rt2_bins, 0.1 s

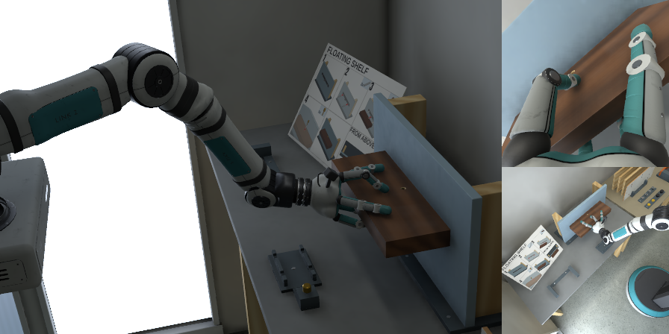R 822 224 169, 95 -24 -17, -17 3 -99, 37, tips 0 -26 146, 96 -31 142, 16 22 146, -15 22 146, -89 -30 145. Base. Camera 364 -1113 1002, 12 88 -46, 98 -18 -9

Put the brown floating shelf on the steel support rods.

0 128 128 128 128 128 128 209 128 117 133 128 128 128 127 138 131 127 137 131 128 128 128 128 128 128
